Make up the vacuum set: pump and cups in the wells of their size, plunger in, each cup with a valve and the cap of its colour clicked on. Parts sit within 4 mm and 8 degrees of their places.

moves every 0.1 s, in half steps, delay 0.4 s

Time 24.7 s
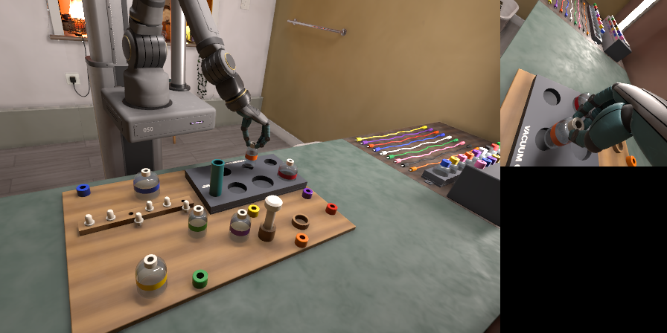C530 R512581421500600500600500503010t512528604i519552605m503550604e443476449

hold
R499500498
R497504495503500495500
R498508493506500493500e508506494
R499512496e510506492
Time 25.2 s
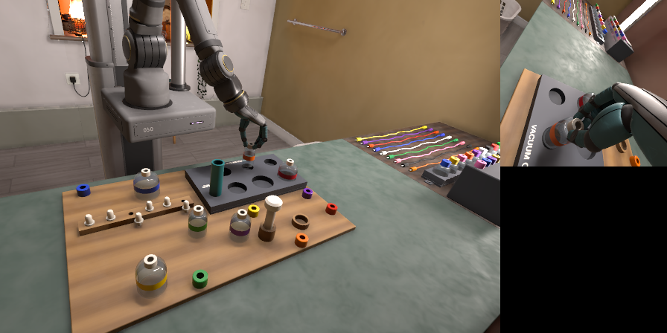C530 R511582422500600500600500503011t513526604i518551605m504549605e443476449

R501512496
R501514498
R499514498
R498516499
R498514499
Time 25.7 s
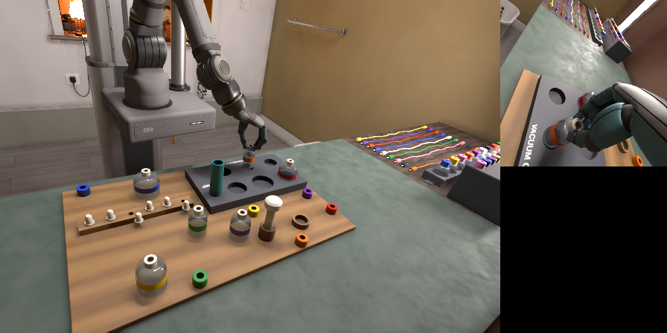C530 R511583421503600503600497503012t513526604i518551605m504549605e444477448

R500514500
R500512500
hold
hold
hold
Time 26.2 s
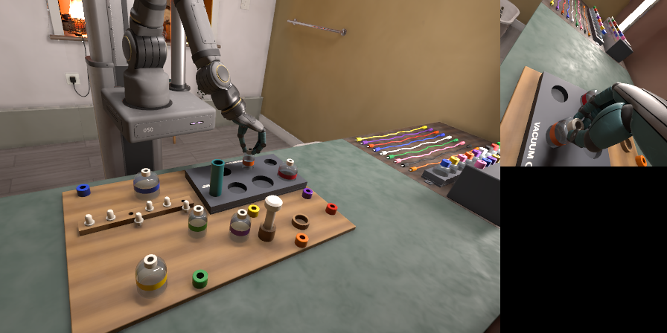C530 R511586421503600503600497503012t513526604i518551605m504549605e446478446

hold
Rt502509498i500494498m500499500
Rt500502500i500498500m500499500
R499500498500502500500t500499500i500501500m500501500
Rt500498500i500501500m500502500
Rt500498500i500502500m500503500
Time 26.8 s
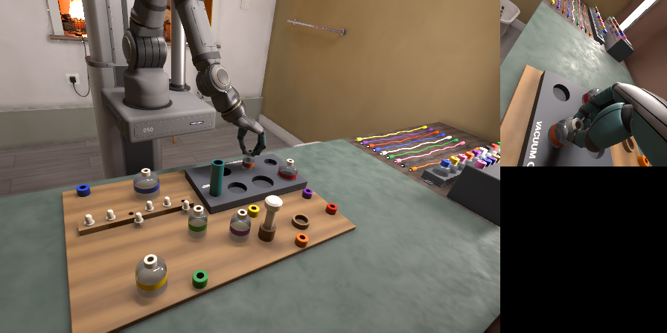C530 R511587422503600503600497503011t513526604i518551605m504549605e446479445

R501500498500502500500t500498500i500502500m500503500
R501500498500504500500t500494500i500507500m500508500
R501496498i500506500
R499474498t500496500
R495450488500502500500
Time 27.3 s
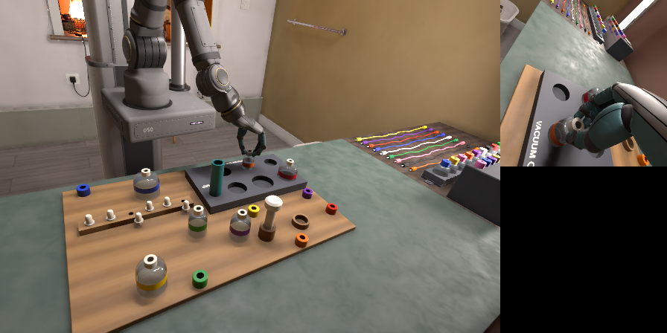C530 R511587421503600503600497503016t513524605i518554606m504552605e446479445

R483432461500506500500m500501501
R471430428500512500500
R460440399499518502500m500501500
R453456378499522502500
R447472368499524502500
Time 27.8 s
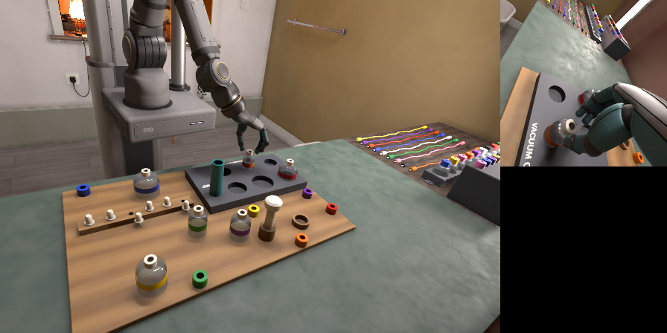C530 R511583420503600503600497501028t513519605i518560606m504559605e445477447

R447482364499526502500
R445490364499526502500
R445496364499526502500
R445500364499526502500
R445504362498524501500
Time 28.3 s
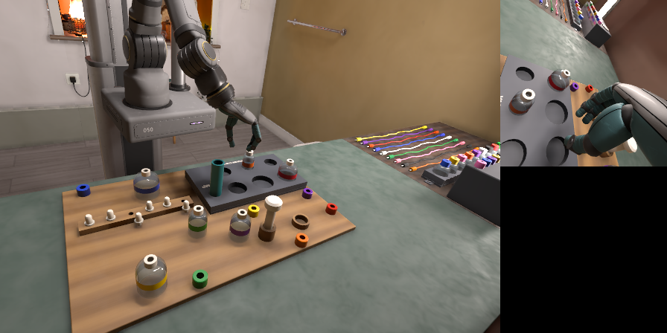C530 R503573400503600502599497488029t513519605i518560606m504560605e440476448

R447508362498524501500
R447512364498524501500
R447516364498526501500
R446518366499526502500
R447522364498526501500
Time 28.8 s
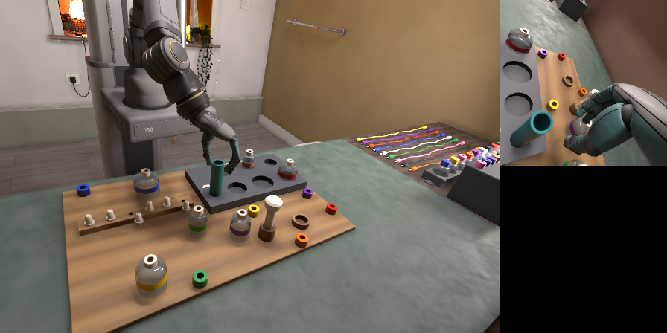C530 R492573373502600502596499471029t513519605i518560606m504560605e442480438

R448526367498524501500
R449534369498524501500
R451538378498522501500
R460544399498518501500
R472544426498514501500
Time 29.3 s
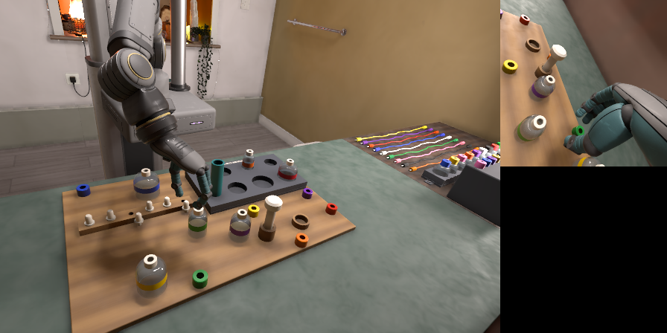C530 R482576347501600501590500456029t513519605i518560606m504560605e444490424

R484534457
hold
R496508491
hold
hold
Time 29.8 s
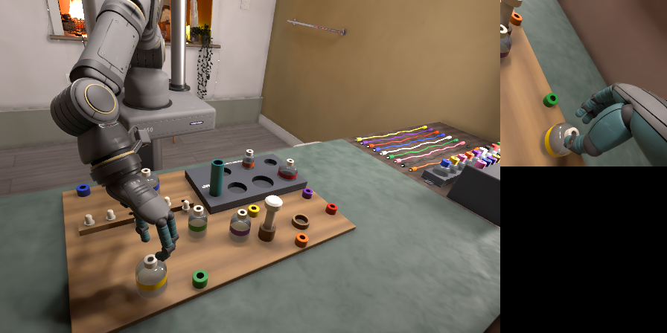C530 R474584326500600500583500445029t513519605i518560606m504560605e444506411

hold
R499508502
R499514502
R499520502
R500518500
R500514500
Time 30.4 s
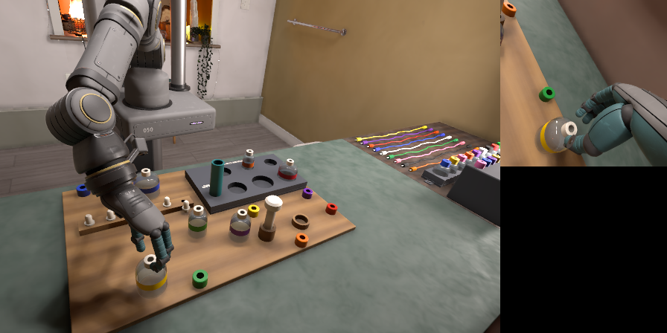C530 R473585324500600500583500444029t513519605i518560606m504560605e443509409

hold
R500502500
hold
hold
hold
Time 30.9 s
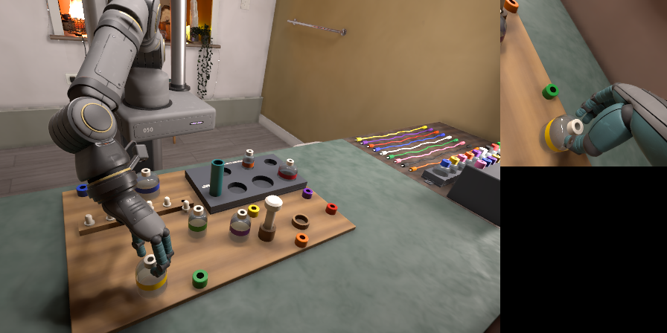C530 R473589325500600500583500444029t513519605i518560606m504560605e443510408

Rt500504500i500495500m500498500
Rt500509500i500493500m500492500
Rt500511500m500489500
Rt500505500i500493499m500495500
Rt500505500i500494500m500495500
Rt500505498i499495498m500500499
Rt501513495i499492497m500497498
Rt502515494i499491496m500497498
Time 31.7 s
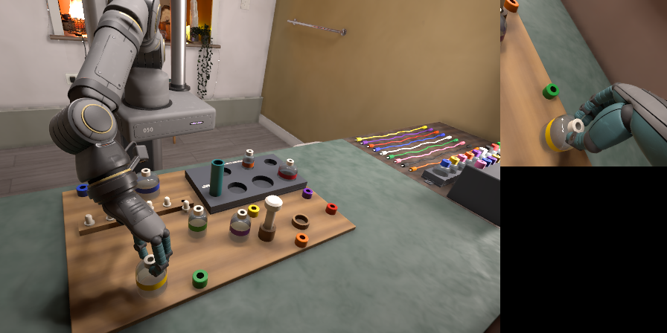C530 R473589325500600500583500444017t513525605i518555606m504554605e443510408

R502496501t502514495
R505474503
R514448510500498500500i499490497
R537426526500494500500e521456530
R564418548500490500500
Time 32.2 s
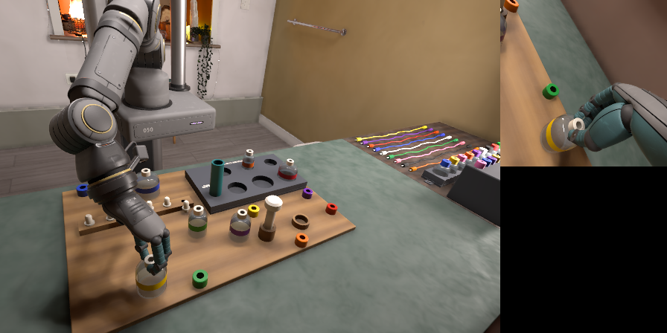C530 R473589325500600500583500444012t512528604i518553605m504551605e443510408

R585424570502486501500
R595436587502484501500
R597450602502482501500i500489497m500496499
R593462611500480500500t502515495i500487496
R584472623500478500500t502517494i500486495m500495498
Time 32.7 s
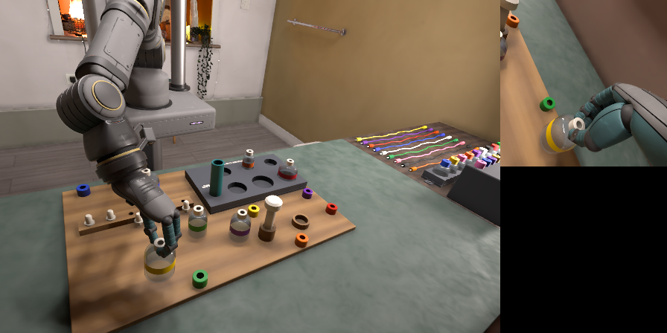C530 R478580328500600500584500446012t513528604i517553606m503551605e446505412

R573480631501478498500t502518494
R559488637502478499500
R548498643502478501500
R532508647502478501500
R521518648502478501500
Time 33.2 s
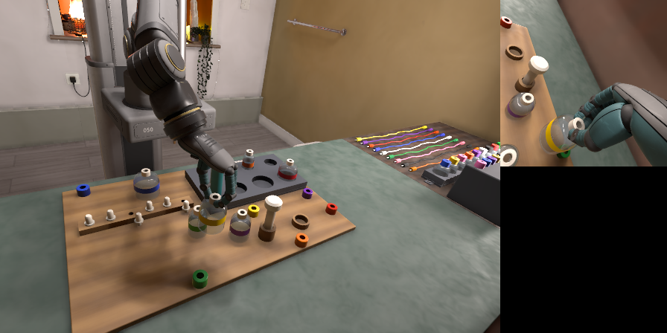C530 R496570347500600500590500456011t513528604i518553606m503551605e450492425

R508534643500480500500
R499550632500482500500
R492562601502486501500
R493564566e504500501
R495548536
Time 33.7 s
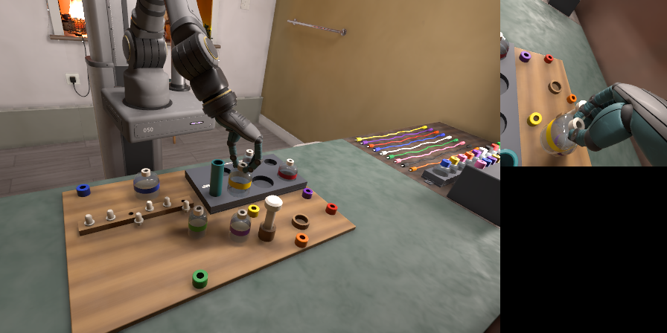C530 R506570375500600500595500469011t512528604i518552605m503551605e447482438

Rt502512496i499490497m500497499
hold
hold
hold
hold
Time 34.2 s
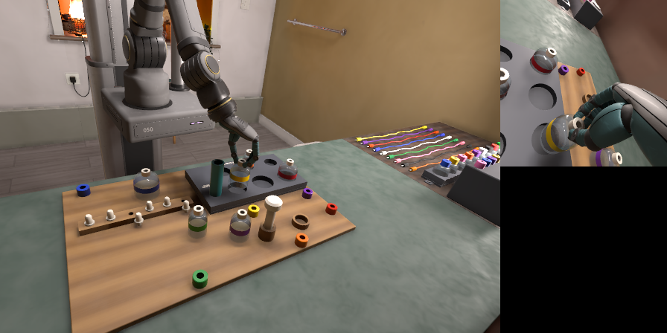C530 R505580394500600500598500478011t512528604i518552605m503551605e445479442

R499502498501500498500
R497504497502500494500
R495508495502500492500
R497512497
R497514497501500496500
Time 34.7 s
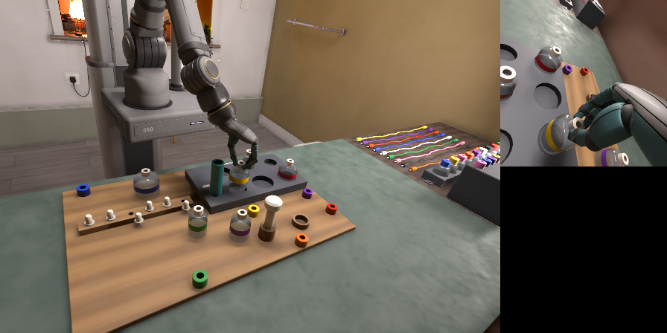C530 R505581395500600500598500478011t512528604i518553606m503551605e446480442

R498516499
R501514498
R501514498
R501514498
R498516499
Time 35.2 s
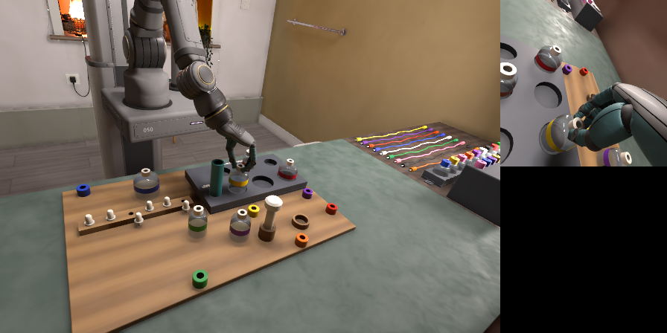C530 R505583394504600501597497478011t512528604i518553606m503551605e445480440

hold
hold
R500502500
hold
hold
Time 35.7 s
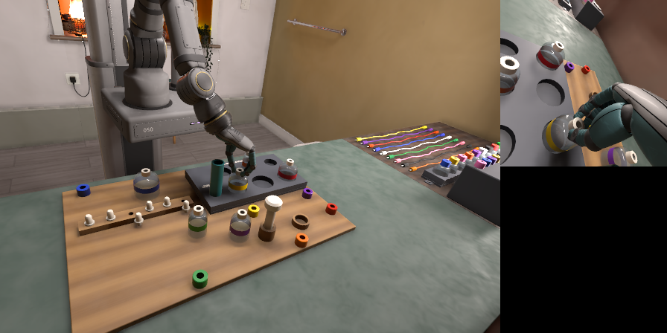C530 R505586394504600501598497478011t512528604i518553606m503551605e446482438

R501500498t501510497i499491497m501498499
Rt500504499i500496499m500499500
R501500498500502500500t500499500i500501500m500501500
Rt500499500
R500500500500504500500t500499500i500502500m500502500
Rt500498500i500502500m500503500
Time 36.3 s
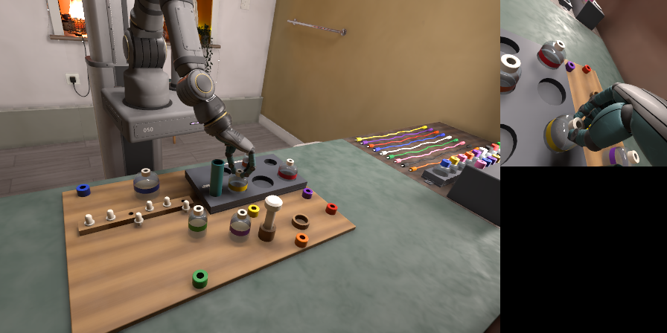C530 R505587394504600501598497478012t512528604i518553606m503551605e446482437

Rt500495500i500505500m500505500
R498496499500502500500t500493500i500506500m500506500
R499474498i500504499m500505500
R497448495
R490420477500504500500t501499500
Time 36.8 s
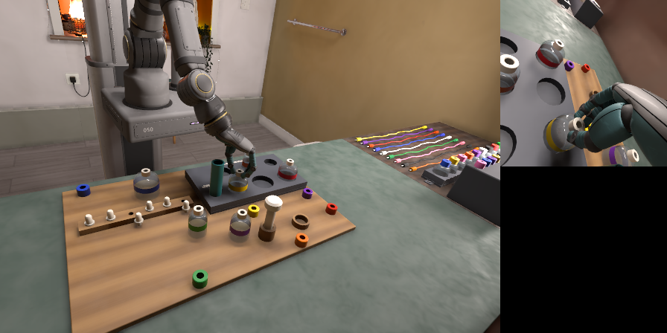C530 R505587394504600501597497476017t512525605i518556606m503554605e446482438

R477406455500510500500
R461424422499518502500
R448454398501526504500
R440492381501530504500
R439520377499530504500
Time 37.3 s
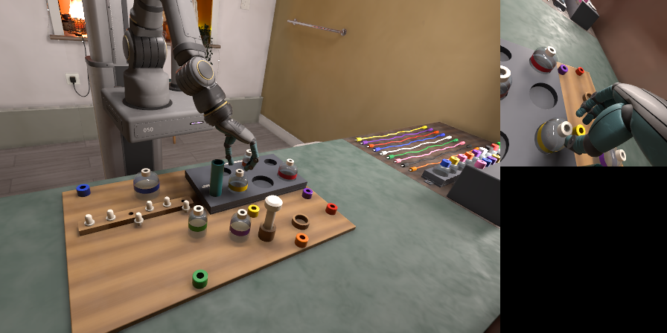C530 R504579393504600501597496475028t512519604i518560605m503559605e445480441

R440544381499528504500
R444560390499526504500
R455566412499522504500
R467562436
R481544462498510501500
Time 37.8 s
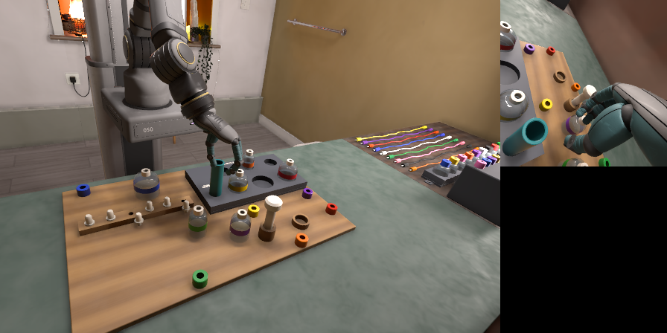C530 R494574372502600501591498459028t513519605i518560605m503559605e443480439

hold
hold
R498502499500500500500
hold
hold
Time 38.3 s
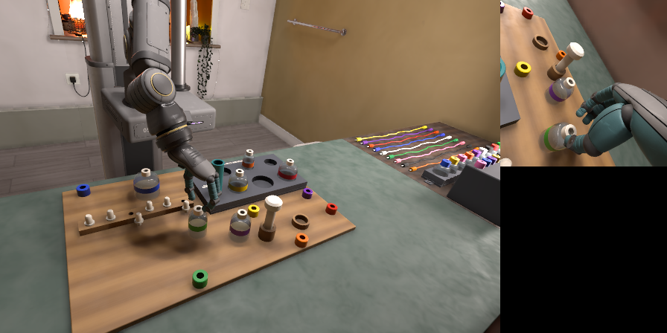C530 R487585358500600500586500448028t513519605i518560605m503559605e445488427

R500508500
R500514500
R500520500
R500518500
R500514500
hold
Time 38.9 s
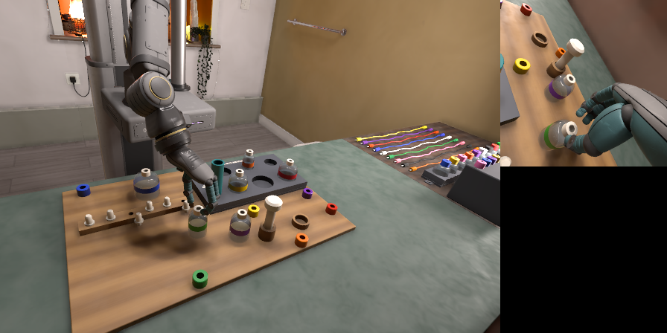C530 R486586358500600500585500448028t513519605i518560605m503559605e445489426

hold
hold
hold
Rt500506500i499496500m500495500
Rt500511500i499490500m500489500
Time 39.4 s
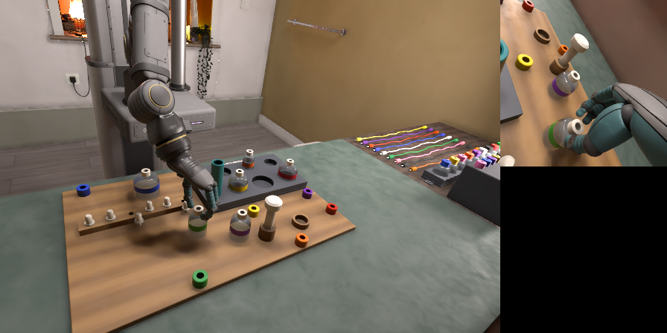C530 R487589358500600500585500448028t513519605i518560605m503559605e445490425

Rt500508500i500489500
Ri500495500m501495500
Rt500503499i500499500m501500500
Rt501511496i499496498m501499499
Rt502518494i499491497m500496498
Rt502519493i499488496m500494497
R500486500i500487495
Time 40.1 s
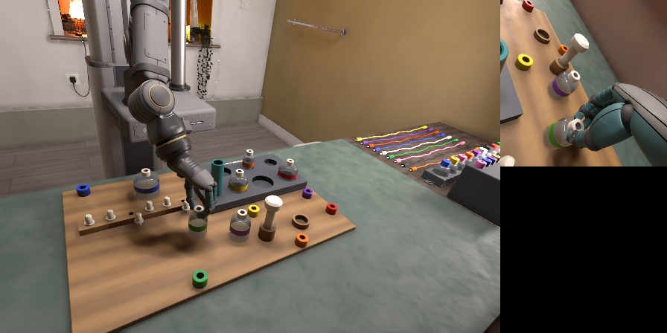C530 R487589358500600500585500448014t513525605i518553606m503550605e445490425

R501462502m500494497
R515434514500494500500
R532414535500488500500m500494498
R553410559500480500500
R570420580500474500500
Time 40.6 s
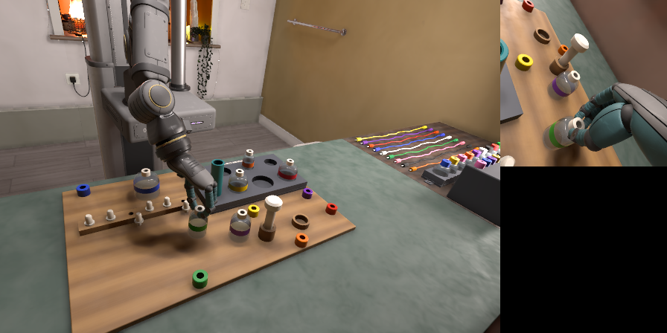C530 R487589358500600500585500448011t513529604i517554605m503551605e445490425

R579436595500470500500
R582450604500466500500
R582464612500464500500
R581474618502462501500
R578484622502464501500
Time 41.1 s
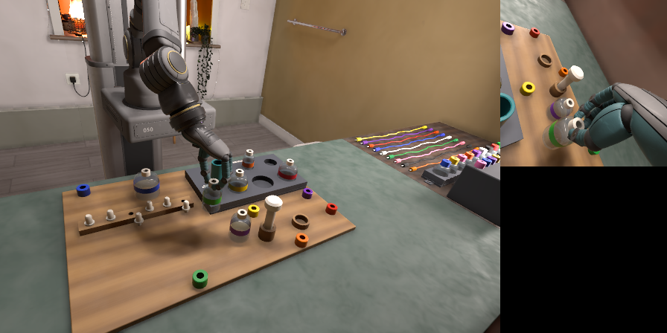C530 R494574365500600500590500456011t513528604i518553605m503550605e445483434

R575490625502462501500
R568498627500462500500
R563506632500462500500
R558514633500464500500
R552524633500464500500e514498524
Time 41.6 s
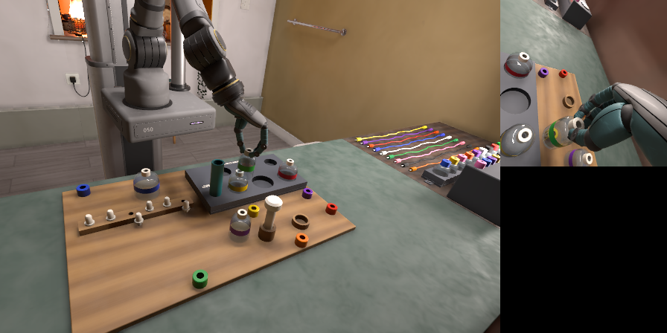C530 R510567387500600500598500478011t513528604i518553605m503550605e445479444

R547536630502466499500e520502518
R538550624502468499500
R529560603502472501500
R518566573500480500500
R509556544
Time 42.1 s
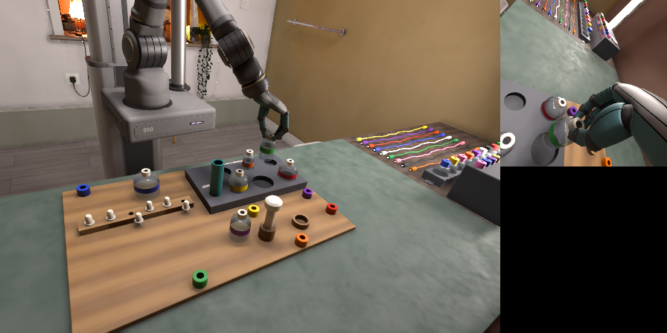C530 R522568413500600499600500503010t513528604i518553605m503550605e446477450

R503536519
hold
hold
hold
hold
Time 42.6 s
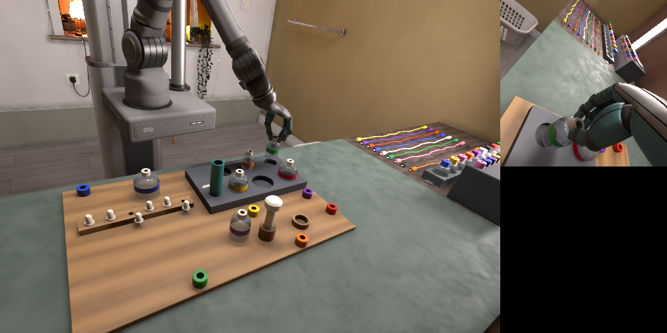C530 R528579432500600500598500520010t513528604i518553605m503550605e451479449

R499500498
R499504498501500496500t503517494
R499506496503500495500
R499510496
R499512498
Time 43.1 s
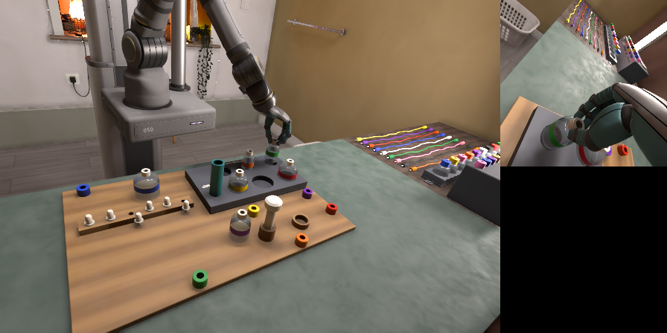C530 R528581433500600500598500520010t513528604i518553605m503550605e452480448

R499514498
R498514499
R498514499
R500516500
R500516500
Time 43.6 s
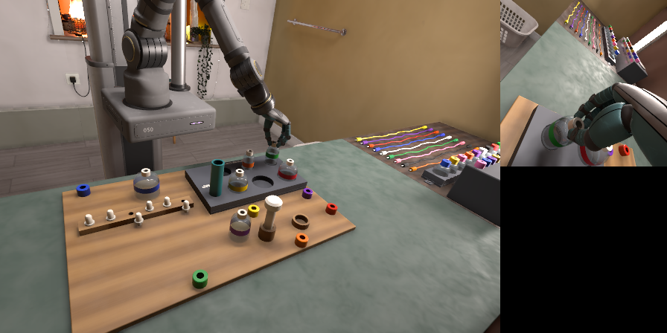C530 R528583432502600501598498520010t514528604i518553605m503549605e453481447

R501514498
hold
hold
hold
R498500499
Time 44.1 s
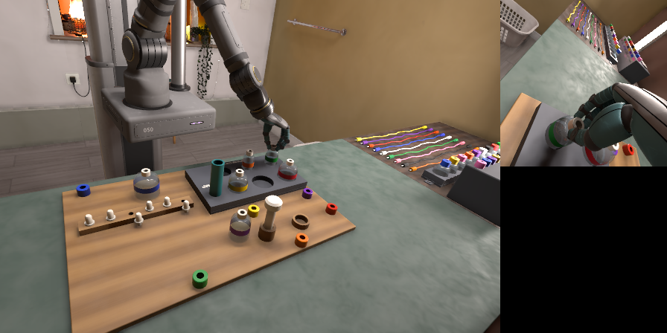C530 R528586432502600501598498520010t514528604i518553605m503549605e454482445

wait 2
Rt501512496i499491497m500497499
Rt500503500i500498500m500499500
R501500498500502500500t500499500i500501500m500501500
Rt500499500i500501500m500502500
R500500500500504500500t500498500i500502500m500502500
Rt500498500i500503500m500503500
Rt500493500i500507500m500509500
R499496498500502500500m500510500
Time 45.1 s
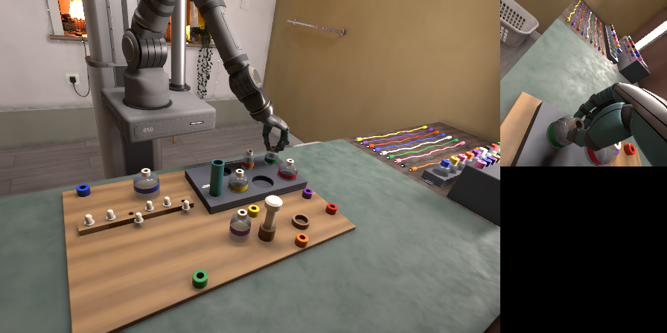C530 R528587432502600501598498520013t513527605i518554605m503550605e454482444

R499474496i499503500
R497450489500504500500m501503500
R489434456500514500500m501500500
R478430420500526500500i500499500
R470436387500536500500
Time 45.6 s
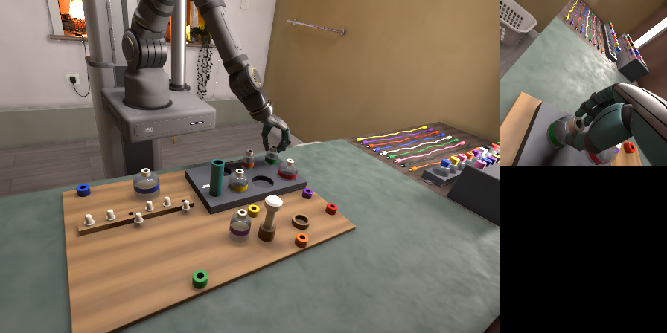C530 R528587432502600501598498518025t513521605i518560605m503558605e454482444

R463444371499542502500
R462454362499546502500
R460460359499546502500
R461466357499548502500
R461474356499548502500
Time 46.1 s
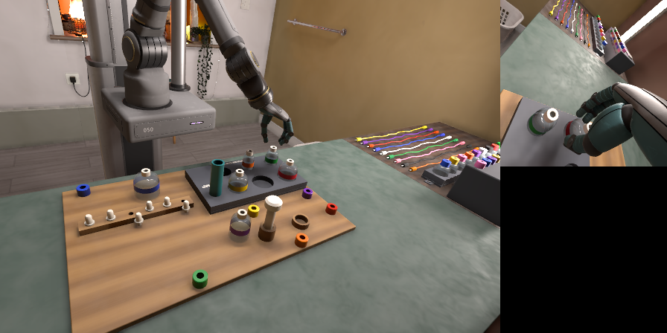C530 R526576423502600501600497508029t513519605i518560605m504560605e449478448

R459484355499548502500
R460494353499548502500
R461510356499548502500
R462528360499546502500
R466554375500542500500
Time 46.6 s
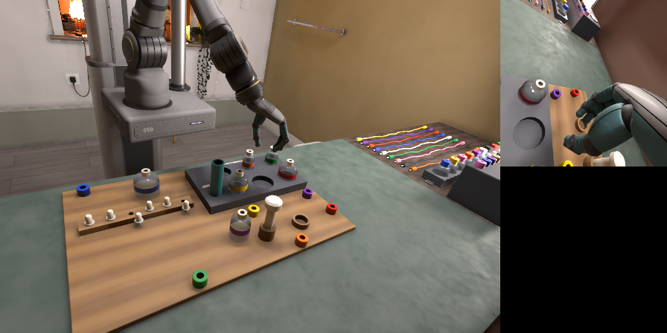C530 R518569396501600500597499476029t513519605i518560605m504560605e447479446

R471578395498534499500
R478586426498524499500e527550445
R486582457
R493556480
hold
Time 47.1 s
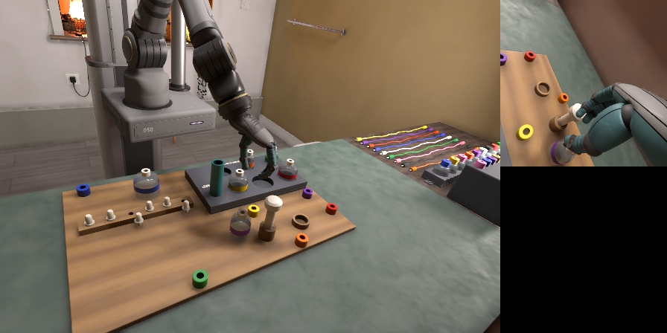C530 R511571368500600501585500448029t513519605i518560605m504560605e452485437

R499512498500502500500
hold
hold
hold
R500508500
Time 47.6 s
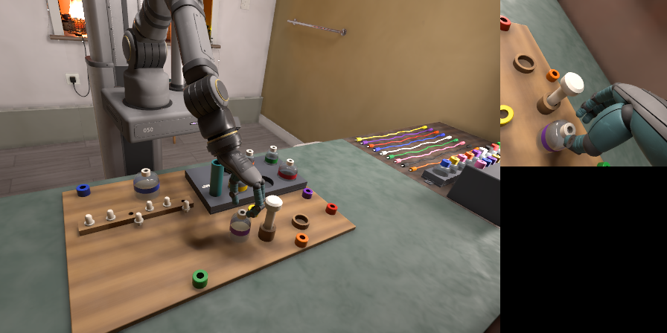C530 R508585358500600500579500439029t513519605i518560605m504560605e456492428

R500516500
R500520500
R500518500
R500512500
hold
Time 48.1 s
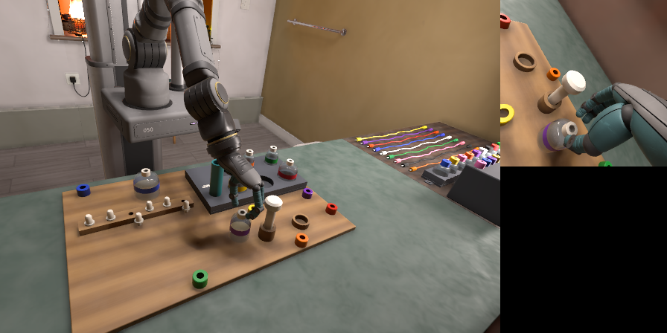C530 R508586359500600500579500438029t513519605i518560605m504560605e456493428

hold
hold
hold
Rt500506500i500495500m500495500
Rt500511500i500489500m500490500
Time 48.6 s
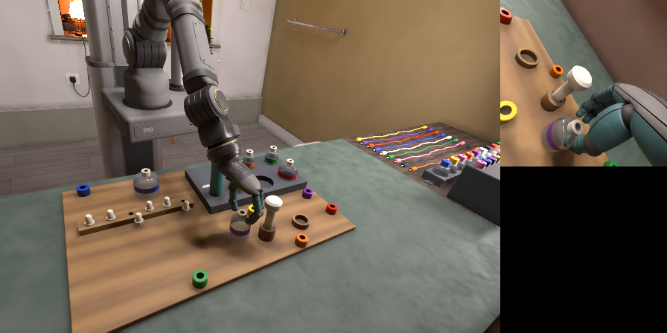C530 R509589359500600500579500438029t513519605i518560605m504560605e456494427

Rm500489500
Rt500505499i500497499m500499500
Rt501511496i500494497m500499499
Rt501517494i499491496m500498498
R498486499t501512496i499493498
R499462502i499492498m500496499
R500434515500496500500
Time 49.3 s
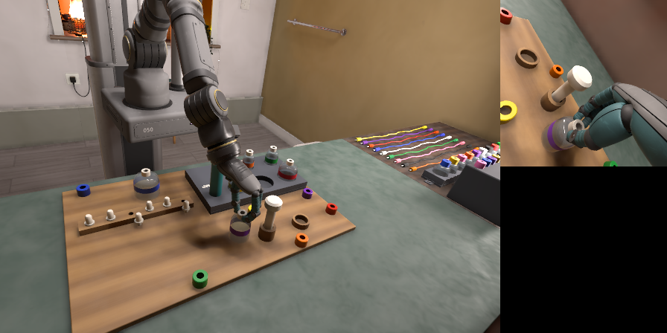C530 R509589359500600500579500438014t513526605i518552606m504552605e456494427

R505410536500492500500
R506404566500488500500m500496498
R505410592500484500500
R497426613500478500500t501512496i500491497m500495498
R490442626500476500500t501514495i500490496
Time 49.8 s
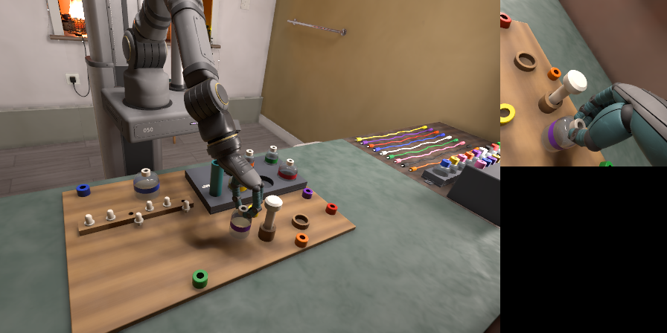C530 R509584359500600500579500439012t513528604i518552605m504553605e456492429

R478460631502474501500t502516494i499489496m500495498
R469476635501472502500i499489496
R457494633502472501500t502517494i499489496m501494498
R446514628502472501500
R441538617502474501500
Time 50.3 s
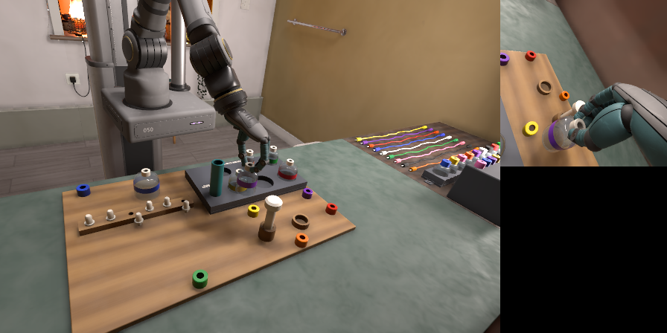C530 R509568376501600499585499448011t513528604i518552605m503553605e449480443

R441564598500478500500
R452580574499482502500
R466582545t502514495i499491497m500495498
R480566522t501511497i499492498
R490542508
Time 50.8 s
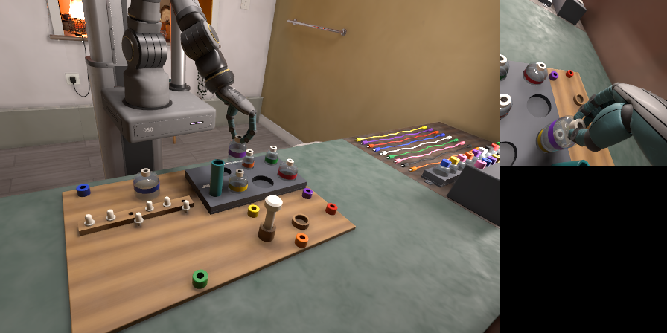C530 R501567402501600500593499464011t513528604i518551605m504553605e435473456

R495520503m500496498
hold
hold
hold
hold
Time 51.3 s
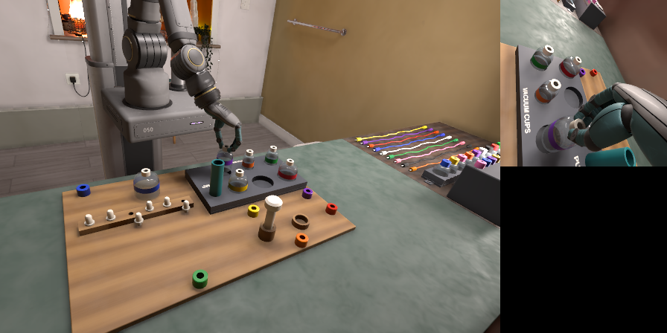C530 R494581411500600500596500471012t513528604i518552605m504553605e437474455

R500500500502500499500
R500504500505500495500
R500508500
R498510499
R500512500
R498514499
